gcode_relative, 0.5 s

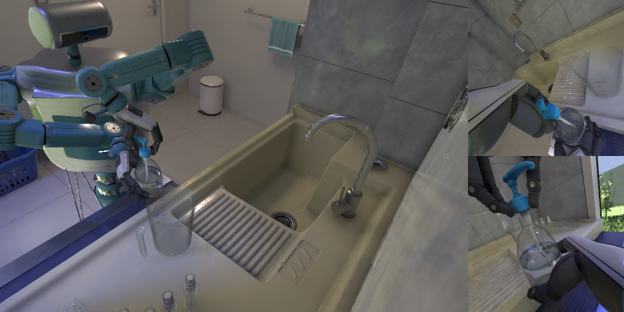R 415 255 60, 27 82 -50, 96 -28 5, 71, tips 16 7 124, 19 94 126, 4 92 126. L 416 249 191, 0 0 -100, 7 -100 0, 21, tips 17 -29 124, 21 -69 125, 4 -61 124. Camera 1112 383 687, -80 14 -59, 11 99 8

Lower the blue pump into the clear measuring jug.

T1 G91 G1 X0.0 Y0.0 Z0.0 A0.0 B0.0 C0.0 S56.3
T2 G91 G1 X-0.2 Y0.4 Z64.9 A0.0 B0.1 C-19.4 S7.0
T2 M100 (thumb) -1.3 7.0 3.0
T2 M100 (index) -0.1 -4.5 2.0
T2 M100 (middle) 0.5 -1.9 0.1
